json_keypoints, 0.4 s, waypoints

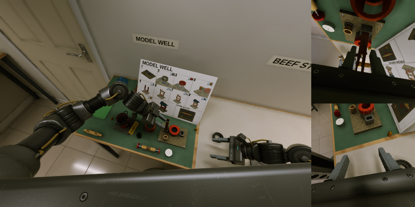R 268 -298 77, 30 69 -66, 92 -39 0, 72. L 406 -58 95, -23 -67 -71, 94 -33 1, 33. Base. Camera 121 -4 708, 56 -3 -83, -5 -100 0
{"right": {"points": [232.7, -380.8, 156.9, 226.1, -280.3, 77.1, 310.6, -316.5, 77.5]}, "left": {"points": [433.2, 22.7, 180.3, 431.0, -66.3, 95.6, 380.9, -48.9, 95.2]}, "base": [0.0, 0.0, 0.000]}

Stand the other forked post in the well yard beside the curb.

{"right": {"points": [232.6, -380.3, 157.1, 226.0, -279.8, 77.3, 310.5, -316.0, 77.7]}, "left": {"points": [464.2, 58.1, 221.2, 477.6, -25.8, 129.9, 423.4, 11.6, 112.9]}, "base": [0.1, 0.0, 0.000]}
